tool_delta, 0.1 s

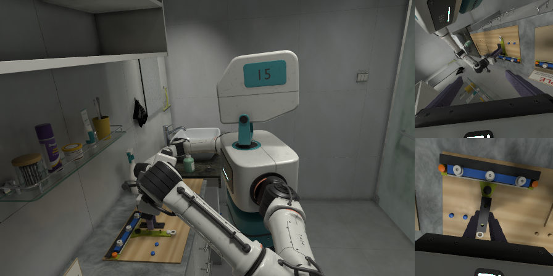R -289 698 915, 0 100 0, 12 0 99, 27. L -169 342 617, -28 48 83, -32 77 -55, 128. Base. Camera 765, -2 33 94, 100 7 0

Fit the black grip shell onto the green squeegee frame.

R500501506500500500492 L500500500 B500500500
